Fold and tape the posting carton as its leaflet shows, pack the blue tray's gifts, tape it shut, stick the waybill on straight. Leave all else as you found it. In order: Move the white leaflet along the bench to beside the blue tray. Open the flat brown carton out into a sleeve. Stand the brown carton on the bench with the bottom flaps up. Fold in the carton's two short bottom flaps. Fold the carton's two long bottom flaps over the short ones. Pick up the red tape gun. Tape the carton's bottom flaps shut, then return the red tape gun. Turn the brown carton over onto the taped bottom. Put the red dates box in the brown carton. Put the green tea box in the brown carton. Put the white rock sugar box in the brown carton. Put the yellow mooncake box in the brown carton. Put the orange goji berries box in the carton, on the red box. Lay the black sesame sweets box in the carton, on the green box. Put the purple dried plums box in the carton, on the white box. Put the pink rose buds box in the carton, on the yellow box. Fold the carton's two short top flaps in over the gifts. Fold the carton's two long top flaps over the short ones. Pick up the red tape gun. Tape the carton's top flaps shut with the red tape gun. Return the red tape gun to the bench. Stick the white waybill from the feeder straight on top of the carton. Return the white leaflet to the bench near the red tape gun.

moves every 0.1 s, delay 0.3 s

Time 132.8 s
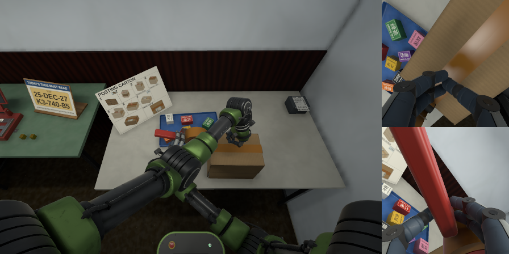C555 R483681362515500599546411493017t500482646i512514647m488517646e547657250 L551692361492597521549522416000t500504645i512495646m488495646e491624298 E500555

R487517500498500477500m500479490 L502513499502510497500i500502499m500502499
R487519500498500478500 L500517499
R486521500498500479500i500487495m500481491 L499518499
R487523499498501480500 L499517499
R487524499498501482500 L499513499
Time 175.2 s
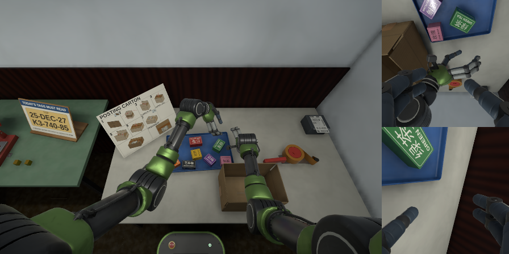C555 R564726389492559580468422554079t500451645i512548646m488548647e557653272 L535684378554583486524501597055t500536645i512465647m488465646e465643290 E500555

R462496494503465483500 L500485512504498499500
R463497492502465483500 L500486510503498499500
R464497491502466483500 L500486509503498499500
R464497490501466483500 L500487508503498498500
R465499488501466483500 L501488507503498498500
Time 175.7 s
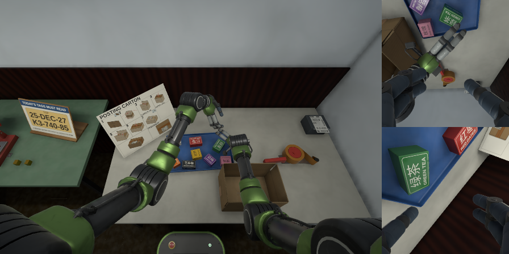C555 R544724387463562569425436516079t500451645i512548646m488548647e554654268 L536677385555583492521496598055t500536645i512465647m488465646e466640293 E500555

R466500486500466483500 L502489504502498497500
R467500485500466482500 L503490502502499497500
R468501484499466482500 L504491500502499497500
R468501482499466482500 L505491499502499496500
R469502480498466482500 L507492496501499496500
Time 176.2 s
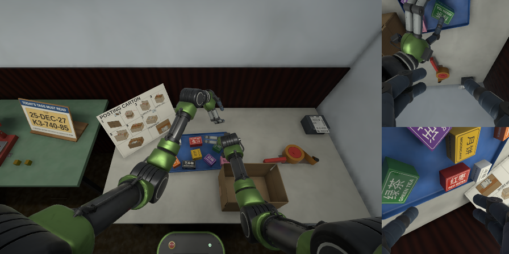C555 R530725382450572548413456476079t500451645i512548646m488548647e552654268 L536672388558581496518492598055t500536645i512465647m488465646e467640294 E500555

R470503479498466482500 L508493494500499495500
R471503478498465482500 L510494491500500495500
R471504476498465483500 L512495489500500495500
R471504475497465483500 L514496486499501494500
R471504473497466483500 L516497482498501494500
